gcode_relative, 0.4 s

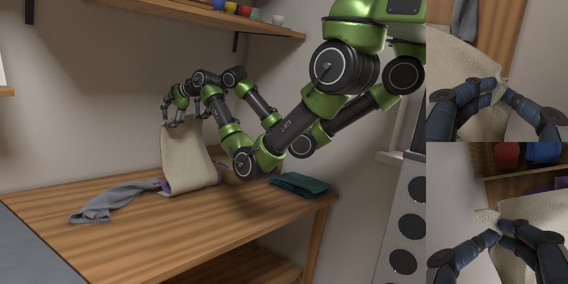R 757 -43 269, 41 0 -91, -91 5 -41, 0, tips 0 -7 142, 12 9 145, -12 8 144. L 743 137 247, 41 0 -91, 91 10 40, 1, tips 0 9 143, 12 -8 144, -12 -10 144. Base. Camera -286 1083 533, 63 -74 -23, -74 -66 13

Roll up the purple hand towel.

T1 G91 G1 X15.8 Y-0.3 Z1.7 A0.4 B-1.1 C0.0 S0.0
T2 G91 G1 X19.6 Y0.3 Z3.8 A0.2 B-1.1 C0.0 S0.0
